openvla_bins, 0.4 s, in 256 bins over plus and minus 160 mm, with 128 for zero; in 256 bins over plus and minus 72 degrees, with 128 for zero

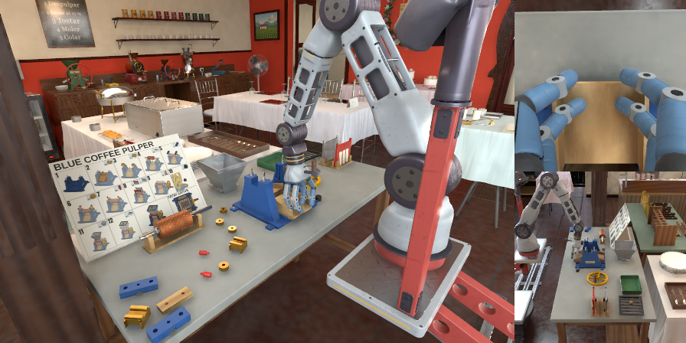R 150 114 1022, 16 95 26, -70 29 -65, 44, tips 18 -32 146, 18 29 147, -18 25 146, -18 -25 146. Base. Camera 550, -3 -92 -38

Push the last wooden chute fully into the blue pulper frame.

116 126 140 128 128 128 24 128 134 127 128 122 126 128 123 126 128 133 126 128 128 128
